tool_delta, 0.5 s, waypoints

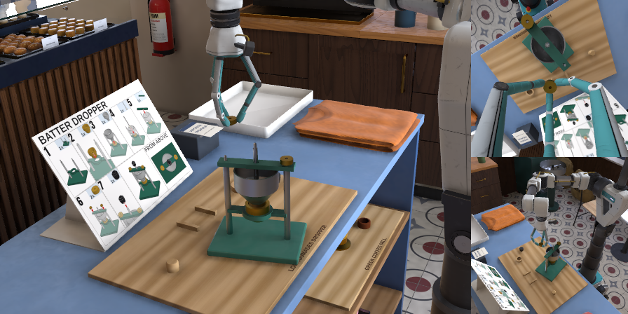R -32 477 1187, 0 100 0, -100 0 -6, 22, tips 0 -16 199, 16 9 199, -15 9 199. Base. Camera 765, -2 43 90, 100 5 0

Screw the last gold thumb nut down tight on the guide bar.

R549518534500500485486t500515495i480488492m519489493 B500500500
